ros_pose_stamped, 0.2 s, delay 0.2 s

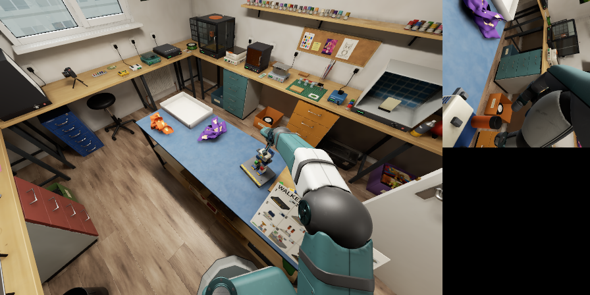R 327 702 1078, 46 11 -88, -20 98 1, 22, tips 15 21 125, 15 72 125, 7 44 74. Base. Head 77 52. Camera -44 246 1688, 14 60 -79, 98 -22 0
pose: {position: {x: 0.3273, y: 0.7025, z: 1.0779}, orientation: {x: -0.096, y: 0.965, z: 0.032, w: 0.242}}
gripper: {position: 0.0222}
thumb: {thumb_x: 0.0153, thumb_y: 0.0208, thumb_z: 0.1247}
index: {index_x: 0.0153, index_y: 0.0725, index_z: 0.1249}
middle: {middle_x: 0.0066, middle_y: 0.0436, middle_z: 0.0736}
base: {forward: 0.0000, left: 0.0000, turn_left: 0.000}
head: {pan: 1.349, tilt: 0.905}

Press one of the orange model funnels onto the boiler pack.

pose: {position: {x: 0.3315, y: 0.7043, z: 1.1054}, orientation: {x: 0.072, y: 0.993, z: 0.012, w: 0.095}}
gripper: {position: 0.0099}
thumb: {thumb_x: 0.0154, thumb_y: 0.0303, thumb_z: 0.1247}
index: {index_x: 0.0154, index_y: 0.0644, index_z: 0.1258}
middle: {middle_x: 0.0066, middle_y: 0.0438, middle_z: 0.0734}
base: {forward: 0.0001, left: 0.0000, turn_left: 0.000}
head: {pan: 1.349, tilt: 0.906}
